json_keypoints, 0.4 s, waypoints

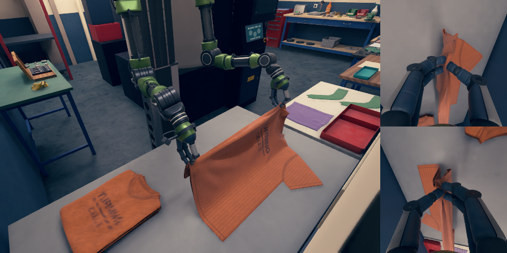R 593 -325 245, 22 -1 -98, -98 0 -22, 0, tips 0 -8 145, 12 5 146, -12 5 146. L 592 284 245, 21 0 -98, 97 -7 21, 0, tips 0 13 145, 12 -3 146, -12 -5 146. Base. Camera 1000 -645 762, -64 51 -58, 64 77 -3
{"right": {"points": [567.1, -323.5, 361.9, 602.6, -325.2, 246.8, 583.1, -325.1, 242.5], "thumb": [0.0, -8.0, 144.5], "index": [11.5, 4.8, 146.1], "middle": [-11.5, 4.9, 146.2]}, "left": {"points": [566.8, 284.1, 362.0, 602.1, 283.1, 246.9, 582.6, 284.5, 242.6], "thumb": [0.0, 12.6, 144.6], "index": [11.5, -3.2, 145.7], "middle": [-11.5, -4.8, 146.1]}, "base": [0.0, 0.0, 0.000]}

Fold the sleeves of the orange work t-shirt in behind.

{"right": {"points": [526.4, -329.1, 312.2, 560.4, -329.0, 196.7, 540.8, -328.8, 192.7], "thumb": [0.0, 20.7, 126.3], "index": [11.5, -17.3, 133.6], "middle": [-11.5, -18.2, 133.5]}, "left": {"points": [525.1, 279.7, 312.1, 559.9, 279.4, 196.8, 540.3, 280.9, 192.7], "thumb": [0.0, -16.6, 127.2], "index": [11.5, 19.5, 132.6], "middle": [-11.5, 18.9, 132.8]}, "base": [-0.2, -0.1, 0.000]}
